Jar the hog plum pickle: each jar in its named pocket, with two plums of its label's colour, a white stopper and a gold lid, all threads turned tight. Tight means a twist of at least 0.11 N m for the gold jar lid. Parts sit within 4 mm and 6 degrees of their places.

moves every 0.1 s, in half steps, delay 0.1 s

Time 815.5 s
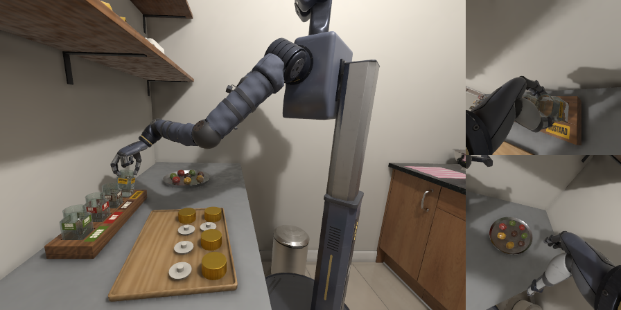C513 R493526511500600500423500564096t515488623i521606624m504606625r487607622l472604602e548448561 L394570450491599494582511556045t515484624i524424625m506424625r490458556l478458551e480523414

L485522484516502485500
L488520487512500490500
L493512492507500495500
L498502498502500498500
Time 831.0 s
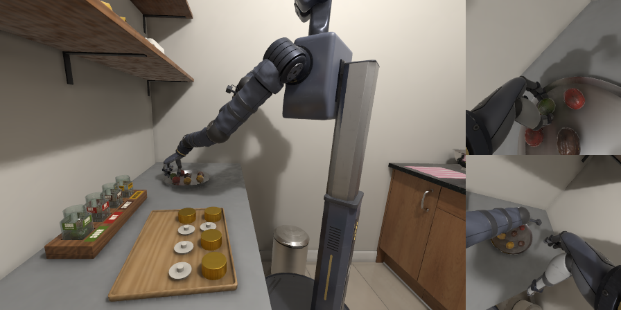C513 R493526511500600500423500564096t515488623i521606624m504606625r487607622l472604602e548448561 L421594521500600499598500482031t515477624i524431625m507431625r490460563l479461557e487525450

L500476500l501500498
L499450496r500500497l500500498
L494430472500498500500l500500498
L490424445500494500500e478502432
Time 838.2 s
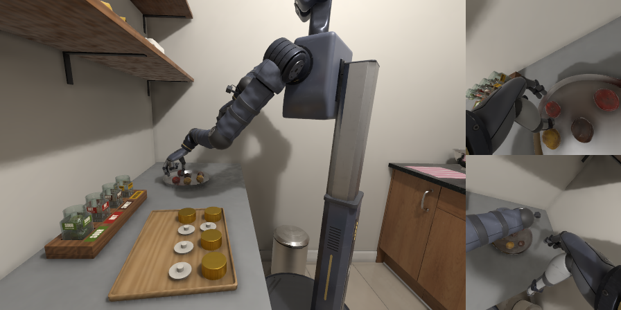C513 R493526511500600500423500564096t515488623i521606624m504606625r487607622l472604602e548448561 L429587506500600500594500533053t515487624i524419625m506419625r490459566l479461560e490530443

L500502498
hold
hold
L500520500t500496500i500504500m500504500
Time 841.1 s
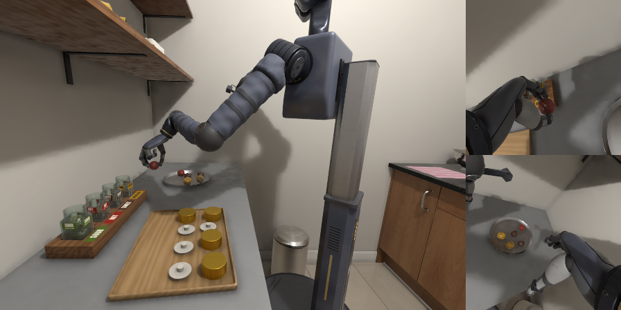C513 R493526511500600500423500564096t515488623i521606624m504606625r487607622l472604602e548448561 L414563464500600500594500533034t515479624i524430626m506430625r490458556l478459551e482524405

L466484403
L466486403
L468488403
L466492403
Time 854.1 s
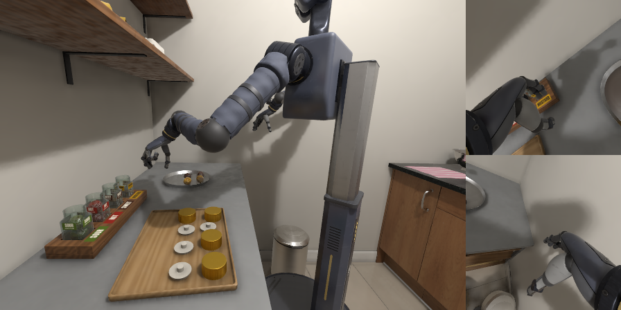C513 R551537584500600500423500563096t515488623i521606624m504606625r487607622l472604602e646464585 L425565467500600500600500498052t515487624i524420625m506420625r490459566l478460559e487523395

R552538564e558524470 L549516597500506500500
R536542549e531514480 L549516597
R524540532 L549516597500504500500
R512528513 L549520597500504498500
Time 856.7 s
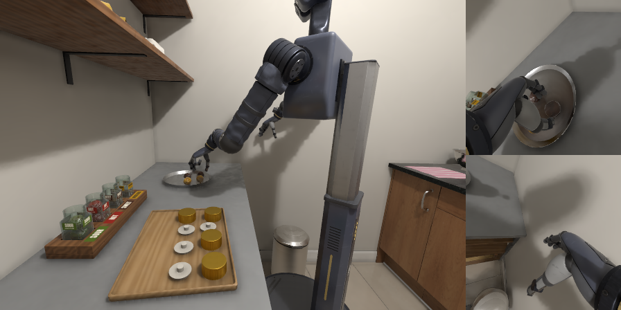C513 R560547595500600500423500564096t515488623i521606624m504606625r487607622l472604602e654467580 L457588530500600500599500490052t515487624i524420625m506420625r490459566l478461560e500535448

L500538500
L500534500t500495500i500505500
L500520500t500496500i500505500m500504500
L500510500t500496500i500505500m500504500
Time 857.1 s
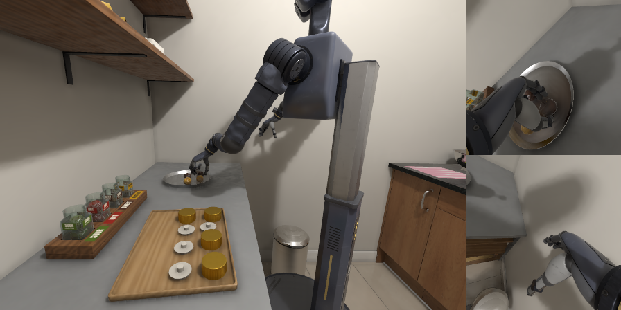C513 R560547595500600500423500564096t515488623i521606624m504606625r487607622l472604602e654467580 L457594530500600500600500490042t515482624i524425625m506425625r490459566l478461560e501535449

Lt500496500i500505500m500504500
Lt500496500i500504500m500504500
Lt500501500i500499500m500504500
Li500499500m500504500
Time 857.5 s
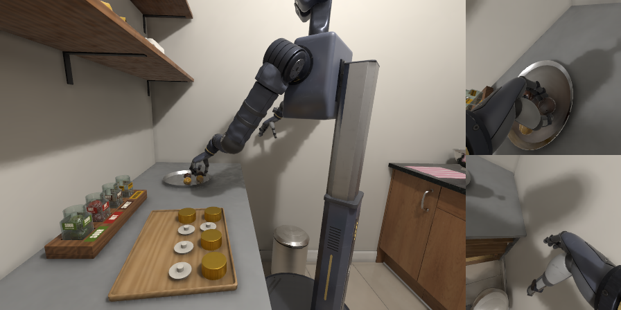C513 R560547595500600500423500564096t515488623i521606624m504606625r487607622l472604602e654467580 L457594530500600500599500490035t515480624i524429625m506430625r490459566l478461560e501535449

Lm500501500
Lt501493499i499503500
Lt501491499i499505499m500502499r500500497l501499497
Lt501493499i500504499m500502499
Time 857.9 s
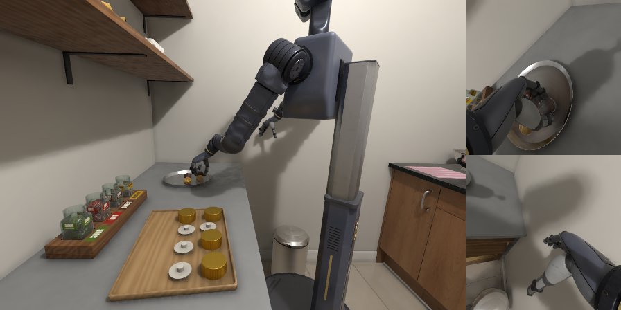C513 R560547595500600500423500564096t515488623i521606624m504606625r487607622l472604602e654467580 L457594530500600500599500490034t515479624i523429625m506430625r490459566l478461559e501535449

Lt500494499i500504499m500503499
Lt500493499m500504499r500500497l501500498
Lt500492499i499504500l500500498
Lt500491498i499505499r500500497l500500498
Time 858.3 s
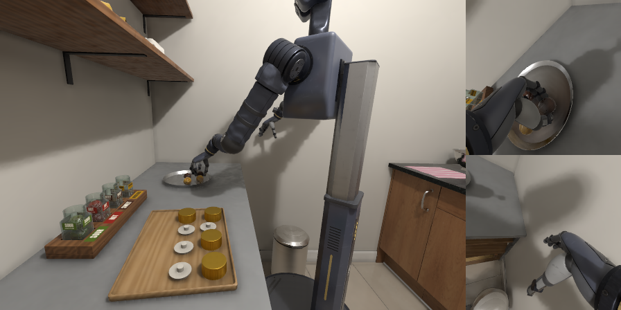C513 R560547595500600500423500564096t515488623i521606624m504606625r487607622l472604602e654467580 L457594530500600500599500490032t515478624i524430625m506431625r490460562l479460556e501535449

L500496500m500504499r500500497l500500498
L500478500t501490498i500506499m500505499l501499498
L500456498r500499497l501499498
L493434486l500499498e478494481
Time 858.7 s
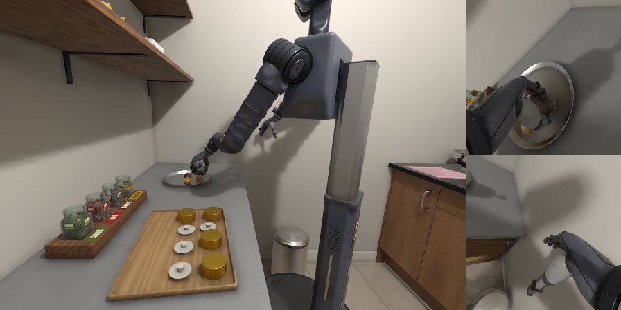C513 R560547595500600500423500564096t515488623i521606624m504606625r487607622l472604602e654467580 L457590530500600500599500490031t515477624i524431625m506432625r490459559l479459553e500535448

L482424471r500499498
L468432450t501489498r500499498l500499499
L456446429t501487498i499506499m500505498l500499499
L449460415r500499499
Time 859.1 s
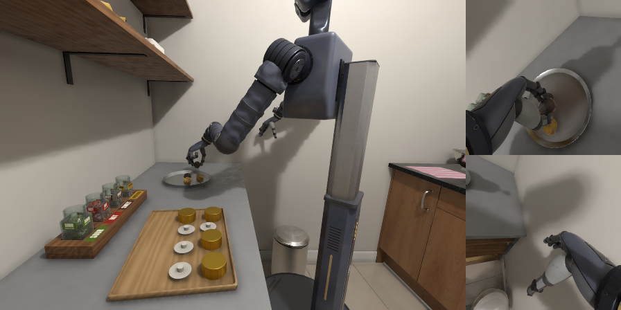C513 R560547595500600500423500564096t515488623i521606624m504606625r487607622l472604602e654467580 L451576520500600500599500490031t515477624i524431625m506432625r490458557l478458551e494534438

L447468413i499508498m500506498r500499499e468490423
L445472412e469484424
L445474412e475482425
L445478412e481482426
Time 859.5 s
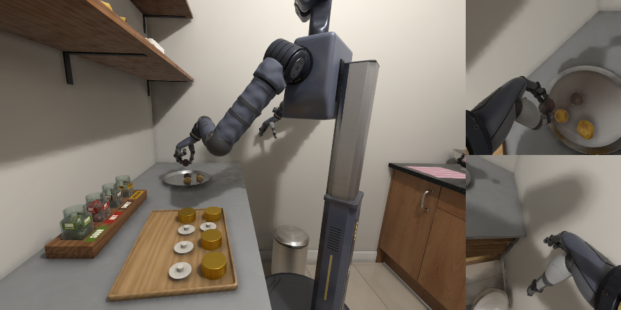C513 R560547595500600500423500564096t515488623i521606624m504606625r487607622l472604602e654467580 L439569501500600500599500490030t515477624i524431625m507432625r490457556l478458551e488531421

L445480412e483480427
L445482412e485474427
L445484412t502487497m499506498
L444484410
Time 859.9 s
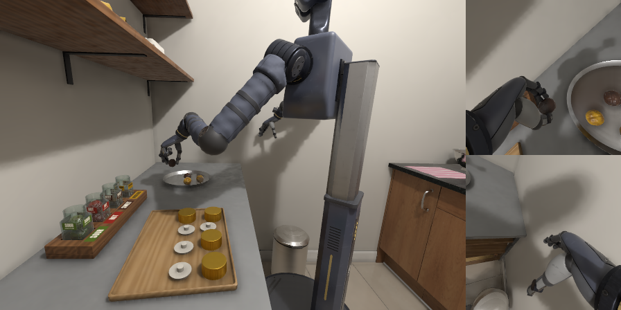C513 R560547595500600500423500564096t515488623i521606624m504606625r487607622l472604602e654467580 L427565482500600500599500490030t515477624i524432625m507432625r490457556l478458551e485526406

L444486410
L446488410
L446490410
L444492410
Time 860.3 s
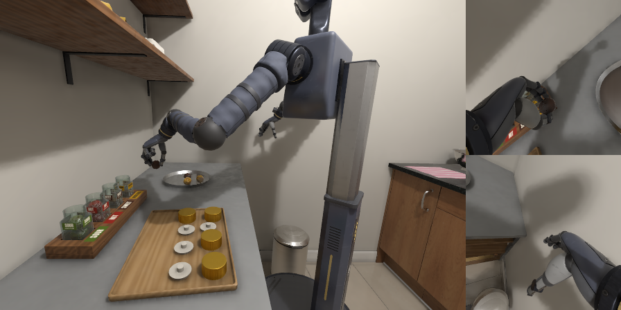C513 R560547595500600500423500564096t515488623i521606624m504606625r487607622l472604602e654467580 L415563463500600500599500490030t515477624i524431625m506433625r490457556l478458551e484519392

L444492410e495458448
L445494412
L444496410
L446502410
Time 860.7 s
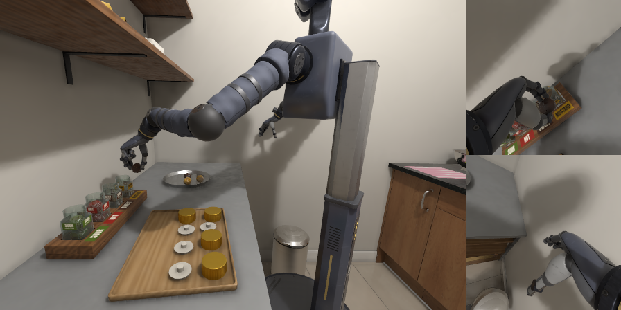C513 R560547595500600500423500564096t515488623i521606624m504606625r487607622l472604602e654467580 L403562444500600500599500490030t515477624i524431625m506433625r490457556l478458551e483511382

L447506413
L453514424
L462524441
L479532465
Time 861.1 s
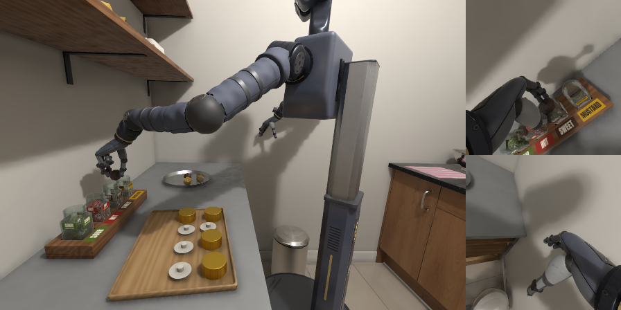C513 R560547595500600500423500564096t515488623i521606624m504606625r487607622l472604602e654467580 L393565427500600500599500490030t515477624i524431625m506433625r490457556l478458551e483507379

L492536488
L500526498
L502510500
hold
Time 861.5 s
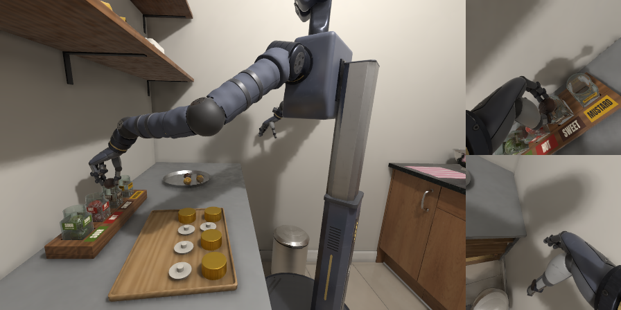C513 R560547595500600500423500564096t515488623i521606624m504606625r487607622l472604602e654467580 L392569425500600500599500490030t515477624i524432625m506433625r490457556l478458551e483509380

hold
L498502502t501489498i499506499m500504499
Lt501496500i499502500m500501500
Lt500501500i500499500m500499500
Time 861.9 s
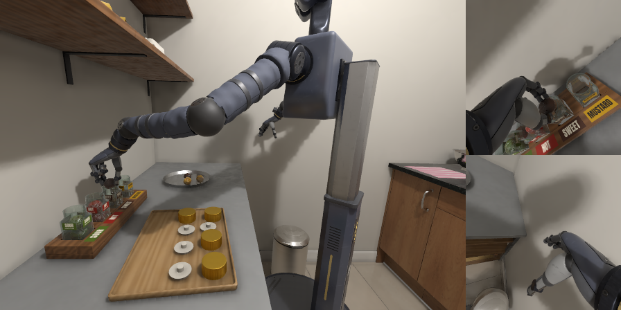C513 R561547595500600500423500564096t515488623i521606624m504606625r487607622l472604602e654467580 L392569426500600500600500490030t515478625i524431625m506433625r490457556l478458551e483509380

L502498502t500502500i500498500m500498500
L506478510t500503500i500496500m500497500
L511456523t500503500i500496500m500496500
L527458555t500508500i500490500m500489500r500502503l500500502
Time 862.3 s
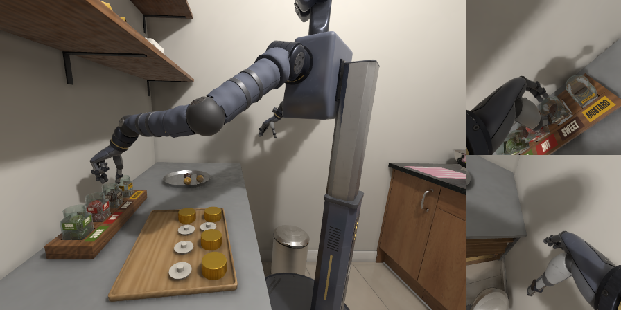C513 R560547595500600500423500564096t515488623i521606624m504606625r487607622l472604602e654467580 L393565428500600500599500490037t515481625i524428625m506430625r490457556l478458551e483508379

L543474583r500502506l501502505
L550490599r500502506l500502503
L549500603m500497500r500500503l501502505e493530541
L550506601r500500502l500500503
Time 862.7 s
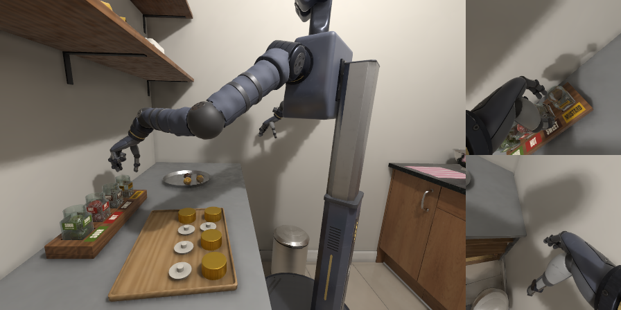C513 R561547595500600500423500564096t515488623i521606624m504606625r487607622l472604602e654467580 L402562445500600500600500490052t515487625i524420625m506420625r490460562l478460555e483511383

L550508599r500500502
L550512599l500500502
L550514601r500500502l501501502
L550516601r500500502
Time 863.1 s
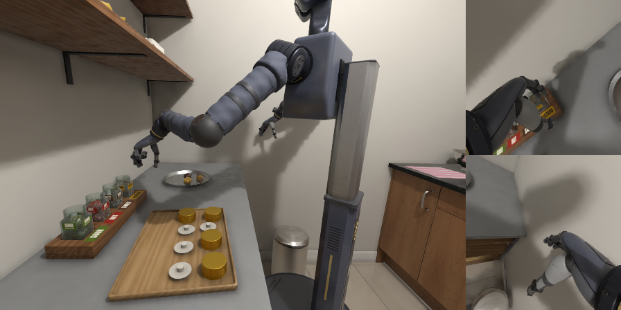C513 R560547595500600500423500564096t515488623i521606624m504606625r487607622l472604602e654467580 L414564469500600500600500490053t515488625i524420625m506419625r490460564l479460559e482521398

L550518599r500500502
L550520599
L550522599e508522577
L549526597
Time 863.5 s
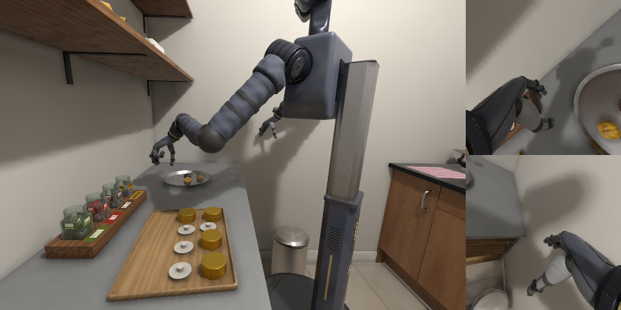C513 R560547595500600500423500564096t515488623i521606624m504606625r487607622l472604602e654467580 L425569491500600500600500490053t515488625i524420625m506419625r490460566l479461559e484528415

L549528595
L549534595
L546538592
L540540580
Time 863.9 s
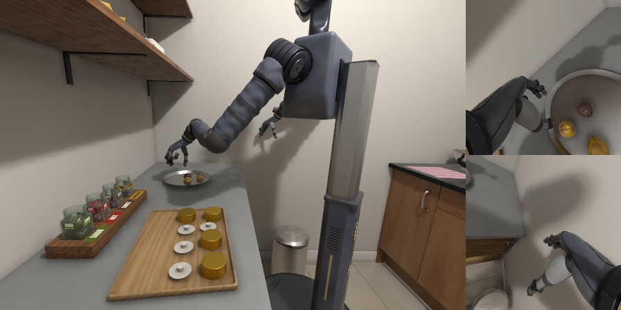C513 R560547595500600500423500564096t515488623i521606624m504606625r487607622l472604602e654467580 L435576511500600500600500490053t515488625i524420625m506419625r490460566l479461559e489531433

L533542564
L524542542
L513538523
L504524509
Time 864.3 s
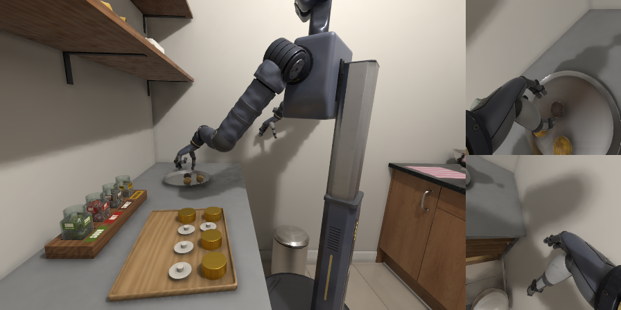C513 R561547595500600500423500564096t515488623i521606624m504606625r487607622l472604602e654467580 L440585521500600500599500490053t515488625i524420625m506419625r490460566l479461559e493532442

L502508502
hold
hold
L498506498e495498497
L498512498
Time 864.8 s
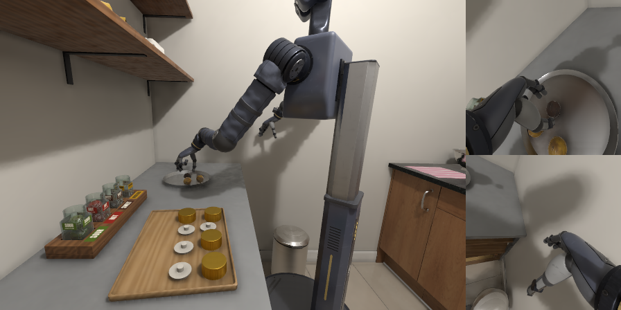C513 R560547595500600500423500564096t515488623i521606624m504606625r487607622l472604602e654467580 L440586522500600500599500490053t515488625i524420625m506419625r490460566l479461559e493532443

L498510500
hold
hold
hold
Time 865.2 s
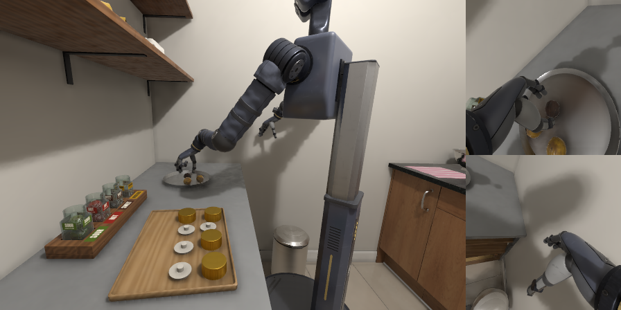C513 R560547595500600500423500564096t515488623i521606624m504606625r487607622l472604602e654467580 L440588522500600500600500490053t515488625i524420625m506419625r490460566l479461559e493532443

L500518500t500495500i499505500m500505500
L500536500
L502536498t500495500i500505500
L500522500t500496500i500505500m500504500
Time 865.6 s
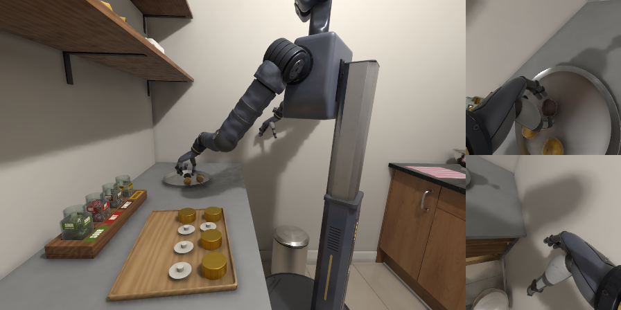C513 R560547595500600500423500564096t515488623i521606624m504606625r487607622l472604602e654467580 L440593522500600500600500490044t515483625i523424625m506424625r490460566l479461559e494533444

L500510500t500496500i500505500m500504500
Lt500496500i500505500m500504500
Lt500500499i500501500m500504500
Lm500504501
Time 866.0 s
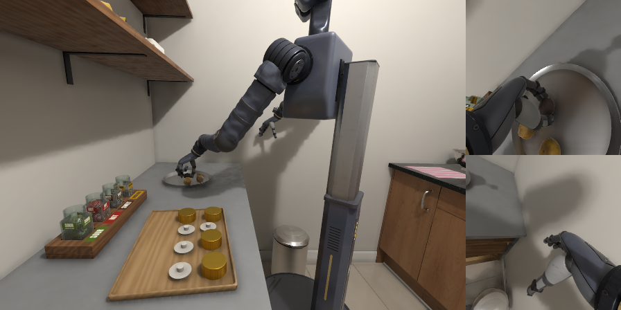C513 R560547595500600500423500564096t515488623i521606624m504606625r487607622l472604602e654467580 L440594522500600500599500490038t515481625i524428626m506429625r490460566l479461559e494533444

Lm500504501
Lm500505500
Lt500496500i500502499m500501499
Lt501491499i500504499m500502498r500500498l500500498
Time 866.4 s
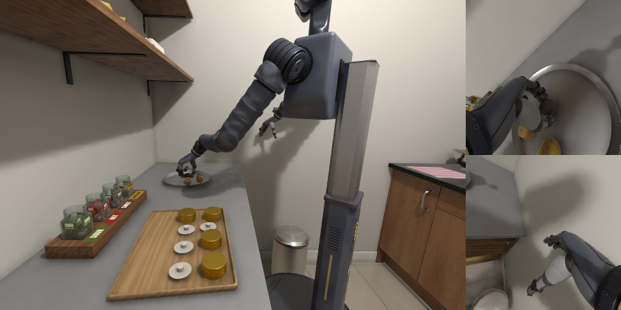C513 R560547595500600500423500564096t515488623i521606624m504606625r487607622l472604602e654467580 L440594522500600500599500490038t515483624i524428625m506432626r490460566l479461559e494533444

Lr500500497
Lt501491499i499504500m500503499l500500497
Lr500500497
Lt500492499i499505499m500504499r500500497l501499497
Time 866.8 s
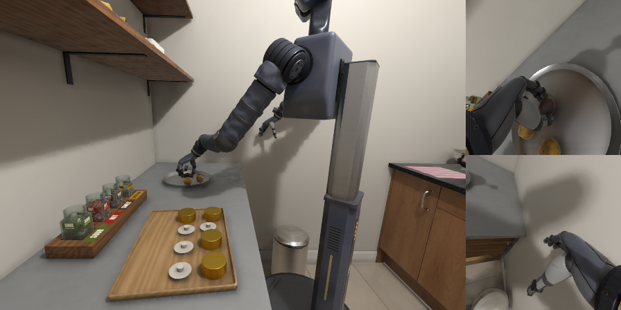C513 R560547595500600500423500564096t515488623i521606624m504606625r487607622l472604602e654467580 L440594522500600500599500490035t515480624i524428625m506431625r490460563l479461557e494533444

Li500506499m500505499
L500498500t500492499r500500497l501499498
L500478500l500500498
L499452496r500499497l500500498
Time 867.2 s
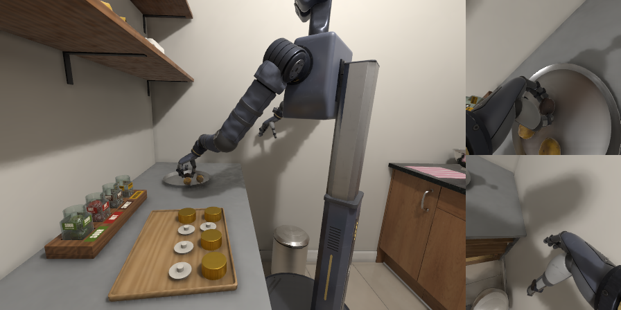C513 R560547595500600500423500564096t515488623i521606624m504606625r487607622l472604602e654467580 L440593522500600500600500490034t515480624i524430625m506432625r491460559l479460554e494533444

L490430479
L478422458t501491499r499499498l500499498e471490453
L467428436e467488437
L458440419t501489498i499506499m500504499r499499499
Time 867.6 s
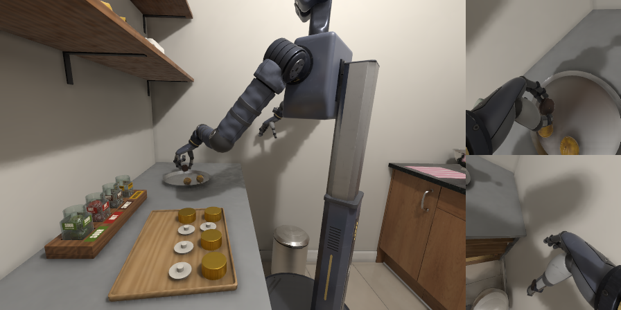C513 R561547595500600500423500564096t515488623i521606624m504606625r487607622l472604602e654467580 L436577514499600500600501490033t515480624i524430625m506432625r490459557l479459552e489531434

L456452409t501488498m500505499l500499499
L453458406t501487497m500505498r500498499
L453468406t501490498
L451472405t501492499i499505499m500503499
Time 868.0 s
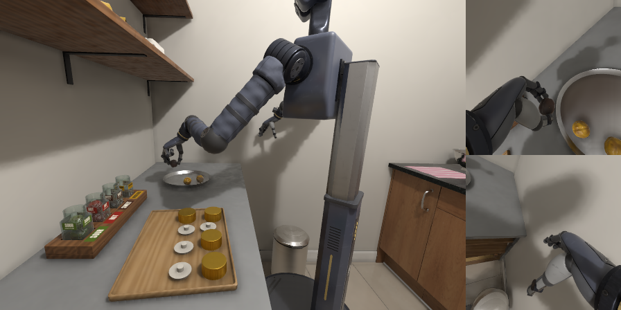C513 R560547595500600500423500564096t515488623i521606624m504606625r487607622l472604602e654467580 L426568494500600500600500490033t515479624i524430625m506433625r490457556l478458551e485528417

L451476403e484470421
L452478402e486466421
L450480401e492468425
L450484401e495468429
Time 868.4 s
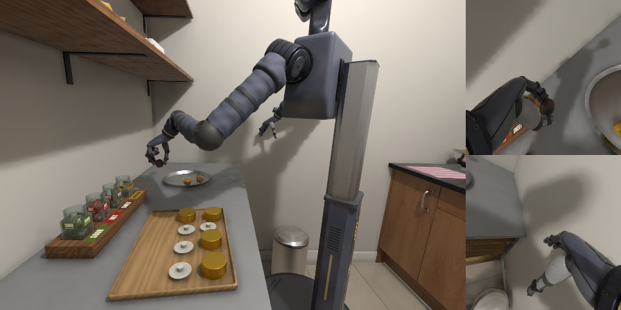C513 R560547595500600500423500564096t515488623i521606624m504606625r487607622l472604602e654467580 L416563473500600500599500490033t515479624i524430625m506432625r490457556l478458551e482522401

L450488401e498464434
L450490401
L452492400
L452496400
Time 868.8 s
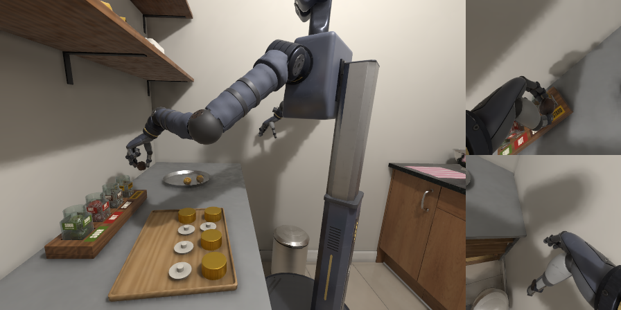C513 R560547595500600500423500564096t515488623i521606624m504606625r487607622l472604602e654467580 L405561451500600500599500490033t515480624i524430625m506432625r490457556l478458551e482514387

L450500401
L451504403t501489498i499506499m500504499
L457514415t501488498m500505499
L464526429t501487497i499507498m500505498
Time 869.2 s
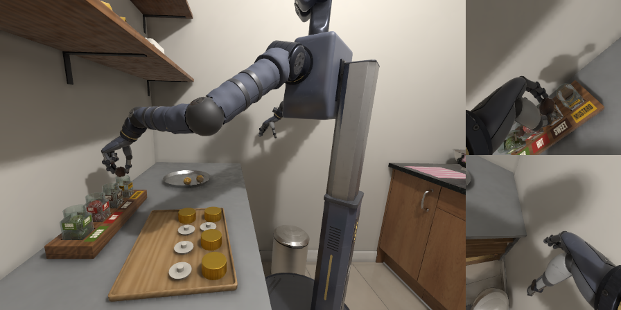C513 R560547595500600500423500564096t515488623i521606624m504606625r487607622l472604602e654467580 L395562431500600500599500490033t515479624i524430626m506432625r490457556l478458551e483508379

L478536458t501486497i499509498m500507498
L493540484
L500528498
Lt501490499i500506499m500504499
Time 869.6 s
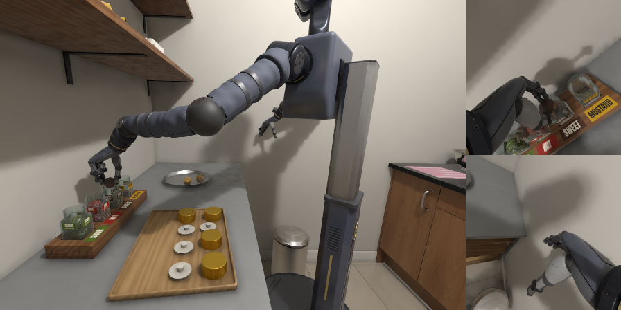C513 R560547595500600500423500564096t515488623i521606624m504606625r487607622l472604602e654467580 L392569425500600500599500490032t515479624i524431625m506433625r490457556l478458551e484509380

L502502502
hold
Lt501491498i499504499m500503499
Lt500497500i499502500m500501500
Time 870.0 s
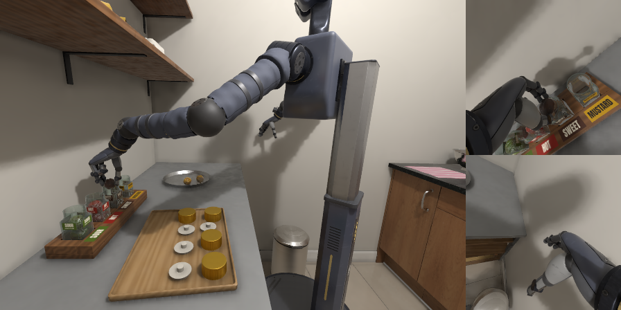C513 R561547595500600500423500564096t515488623i521606624m504606625r487607622l472604602e654467580 L392570425500600500599500490033t515480625i524431625m506433625r490457556l478458551e484510380

L498502502t500501500i500499500m500499500
Lt500502500i500498500m500498500
L502498500t500502499i500496499m500496500
L505480505t500503500i500495500m500495501
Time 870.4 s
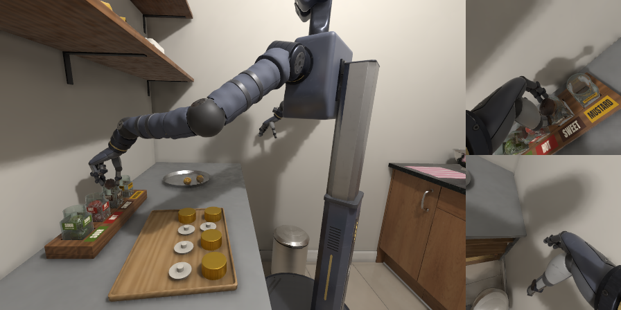C513 R561547595500600500423500564096t515488623i521606624m504606625r487607622l472604602e654467580 L392570426500600500599500490037t514482625i524429625m506432625r490457556l478458551e483510380

L511458515t500508500i500490500m500487500r500501502l500501501
L530458539500496500500t501505500m500489500r500502506l501502506
L551472566500492500500i500495500r500501505l500502504e502506502
L562488581500490500500r500501503l500501503
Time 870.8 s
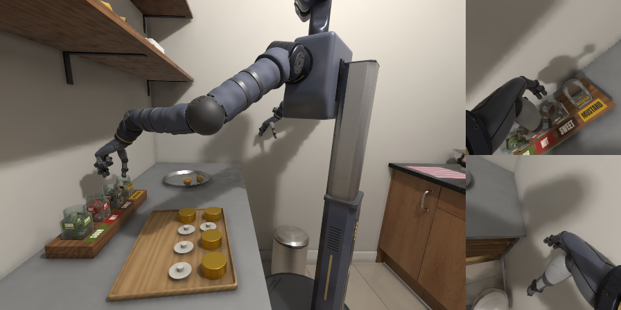C513 R560547595500600500423500564096t515488623i521606624m504606625r487607622l472604602e654467580 L396563431500600500600500492053t515488624i524420625m506420625r490459559l479460554e484508379

L563496585500490500500r500502504l501502503
L563504585500490498500
L562506583500490498500
L564510583500490500500r500500502l500500501
